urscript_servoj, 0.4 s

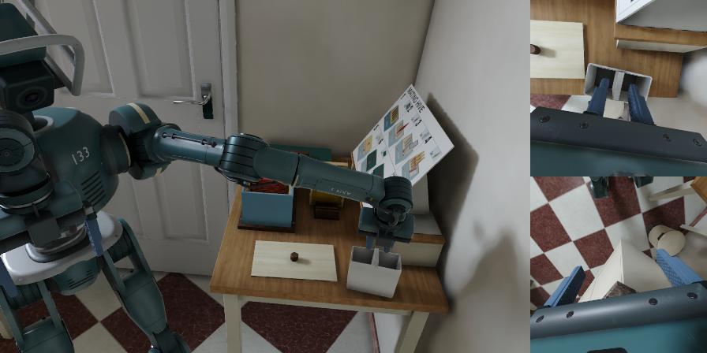R joints 124 27 -88 106 -56 98 -98, 347 -63 344, 0 0 -100, 0 100 0, 110. L joints 102 10 124 41 34 75 85, 536 547 143, -19 29 -94, 84 55 0, 30. Torso joints 364. Base. Camera 844 -97 762, -62 56 -54, 66 75 1
servoj([2.1573, 0.4757, -1.5305, 1.8430, -0.9800, 1.7141, -1.7181]) # right
rq_move(0) # right
servoj([1.7845, 0.1722, 2.1625, 0.7139, 0.5883, 1.3055, 1.4870]) # left
rq_move(185) # left
set_torso([0.364])
set_base([0.000, 0.000, 0.0000])

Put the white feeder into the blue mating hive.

servoj([1.7293, 0.1872, 2.1718, 0.6800, 0.6078, 1.2808, 1.5047]) # left
set_base([0.000, 0.000, 0.0001])
